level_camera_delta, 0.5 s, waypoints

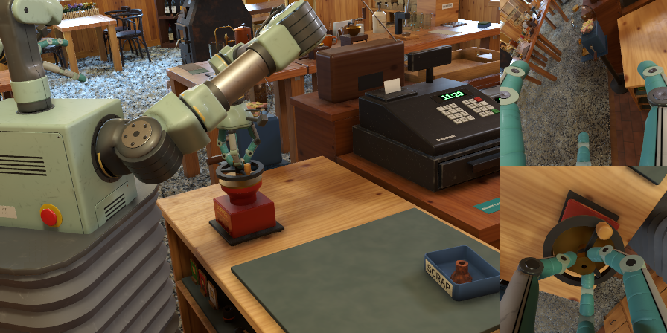R -79 522 1382, 0 100 0, -94 0 -34, 22, tips 0 -18 146, 19 3 146, -12 14 146. L -513 288 1525, 55 50 67, 72 11 -68, 142, tips 0 82 147, 71 -41 147, -71 -41 147. Base. Camera 1590, -4 36 93, 100 10 0

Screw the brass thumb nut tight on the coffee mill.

R500498499500550500485t500521488i466500482m519470480 L500500500 B500500500
